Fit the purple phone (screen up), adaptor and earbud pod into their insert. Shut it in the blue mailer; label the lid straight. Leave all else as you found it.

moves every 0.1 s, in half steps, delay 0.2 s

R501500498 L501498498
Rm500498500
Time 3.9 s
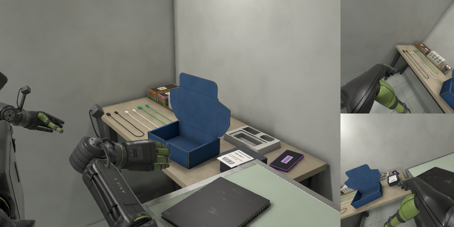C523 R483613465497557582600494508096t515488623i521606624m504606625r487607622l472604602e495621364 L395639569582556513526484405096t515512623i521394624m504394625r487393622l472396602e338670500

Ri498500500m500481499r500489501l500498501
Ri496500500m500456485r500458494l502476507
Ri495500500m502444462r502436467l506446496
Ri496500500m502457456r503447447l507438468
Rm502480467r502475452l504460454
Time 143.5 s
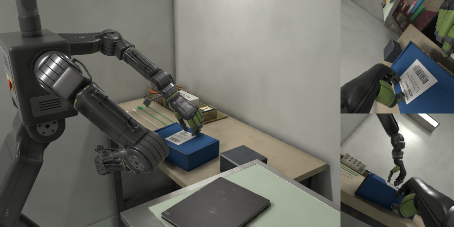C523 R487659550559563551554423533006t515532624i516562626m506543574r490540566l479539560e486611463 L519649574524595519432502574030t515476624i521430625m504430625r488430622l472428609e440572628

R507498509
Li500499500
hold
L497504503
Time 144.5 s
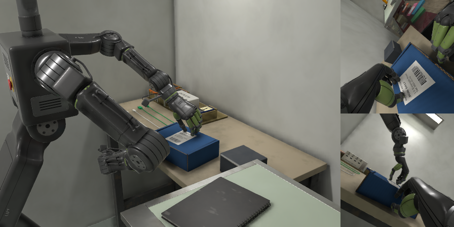C523 R489660551558564550556424534006t515532624i516562626m506543574r490540566l479539560e486611465 L517649573526595517432505574030t514475624i521430626m504430625r488430622l472428609e439573630

L479500483
L476500484i501500500
L476502484t502501501
L478500485
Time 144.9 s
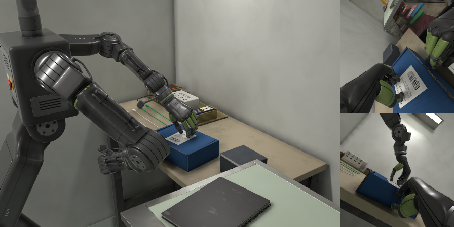C523 R489660551558564550556424534006t515532624i516562626m506543574r490540566l479539560e486611464 L513649570526595517432505574030t514475624i521430626m504430625r488430622l472428609e438575631

L478500485
L478502485t502500500
L476502484498500499500i499500500
L478500485
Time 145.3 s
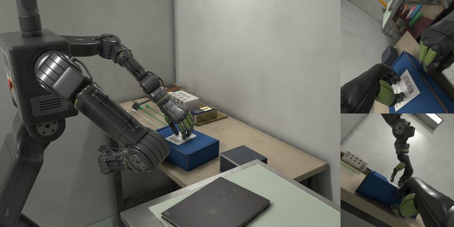C523 R489660551558564550556424534006t515532624i516562626m506543574r490540566l479539560e486611464 L509649566526595517432505574030t514476625i522431626m504430625r488430622l472428609e437577631

L478500485t503500500
L479500483
L480500485
L487500490t503501500
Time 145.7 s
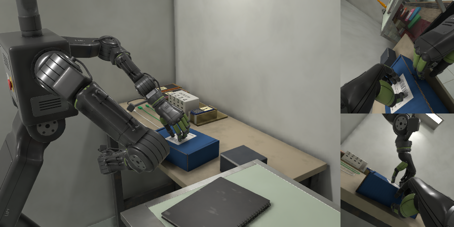C523 R489660551558564550556424534006t515532624i516562626m506543574r490540566l479539560e486611465 L506649563526595517433505574030t514475624i521430626m504430625r488430622l472428609e436579632

hold
hold
L497502501500500500500
L498504499502500501500
L501504503504500502500
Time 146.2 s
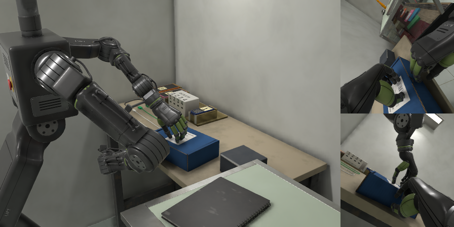C523 R489660551558564550556424534006t515532624i516562626m506543574r490540566l479539560e486611465 L503649561526595517432505574030t515475624i521430626m504430625r488430622l472428609e436580632

L509502510
L513502516
R499498502 L516502519
L518504520t499500500
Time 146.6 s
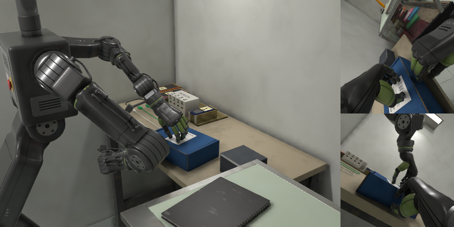C523 R489660551558564550555424533006t515532624i516562626m506543574r490540566l479539560e486611465 L505649562525595518433503574030t517476624i521431625m504430625r488430622l472428609e437579631

L518502520t498501500
L518502520
L518502520t497501501
L516502519
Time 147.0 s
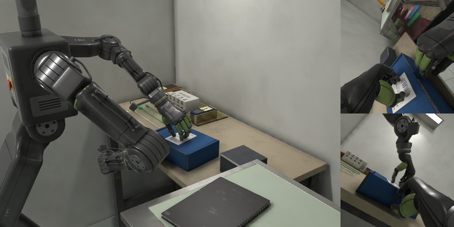C523 R489660551558564550556424534006t515532624i516562626m506543574r490540566l479539560e486611465 L508649565525595518432503574030t517475624i521431625m504430625r488430622l472428609e437578631

L516502519
L516502519
L516502519t499502500i501500500
L517502518
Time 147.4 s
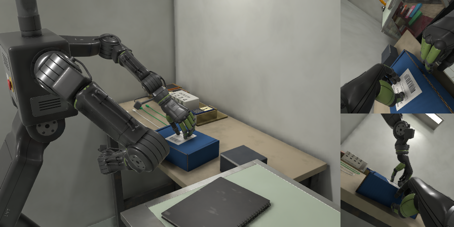C523 R489660551558564550555424533006t515532624i516562626m506543574r490540566l479539560e486611465 L512649568525595518432503574029t515475625i521431625m504430625r488430622l472428609e438577631

L518502518
L516502519t499501500i500499500
L516502519
L516502519
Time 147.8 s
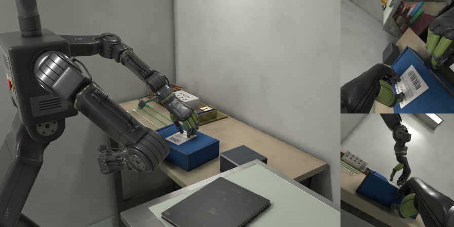C523 R489660551558564550556424534006t515532624i516562626m506543574r490540566l479539560e486611465 L515649571525595518433504574030t515476625i522432625m504430625r488430622l472428609e438576630

L516500519
L513500516
hold
Li499499501
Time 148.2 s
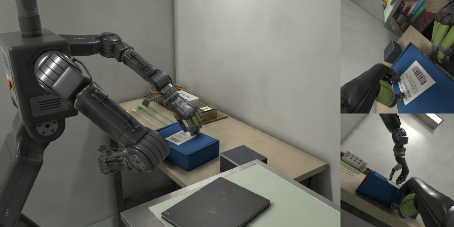C523 R489660551558564550556424534006t515532624i516562626m506543574r490540566l479539560e486611465 L519649574525595518433504574031t514476625i521431625m504430625r488430622l472428609e438575630

L500502504
Lt501500500
Lt501499500
R493496495t500496500i499503500 L498492504t501501500i500496500m500498500r500498500l500498500
R484490487 L498474506i500495500
R480482481t500489500i499511499 L495458507t500511500i500488500m500489500r500489500l500489500
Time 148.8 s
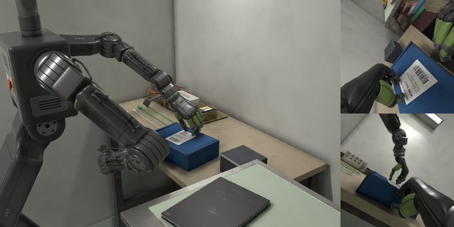C523 R489660551558564550556424534006t515532624i516562626m506543574r490540566l479539560e486611465 L519649575525595518433504574031t514477625i520431626m504430625r488430622l472428609e439575629

R483476478t500485500i500516500 L488454508t500516500i500485500m500485500r500486500l501487500
R492472477i500514500 L482458512r500486500
R501470477 L480464518
R505468478 L476468521
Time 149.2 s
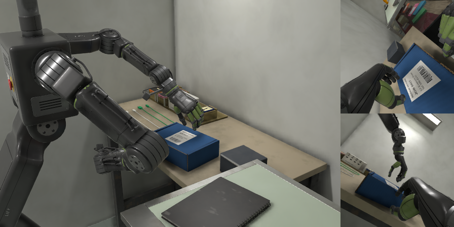C523 R486657548558564550556424534020t515522624i515571625m506543575r490540566l479539560e485610461 L518642576525595518433504574049t515485625i521420626m504421626r488421622l472419610e437571632

R507466477e507466473 L476468522m500499500l500499500
R510466476 L474468522
R510466476 L472468521l500498500
R507466477 L472468521e478470521
